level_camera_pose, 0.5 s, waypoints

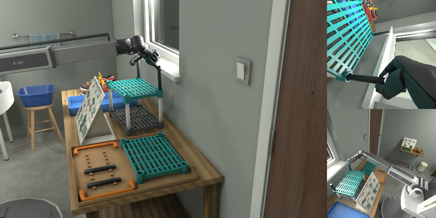R -35 377 1612, 64 75 18, -19 -7 98, 0, tips 15 33 121, 15 64 123, 7 33 77, -8 29 70, -17 31 63. Base. Camera 738, -1 36 93, 100 2 0
R491594653564575518481493598000t500500500i500500500m500500500r500500500l500500500 B500500500

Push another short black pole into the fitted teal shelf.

R491596653564575518481493598000t501505498i500497499r500500499l501500501
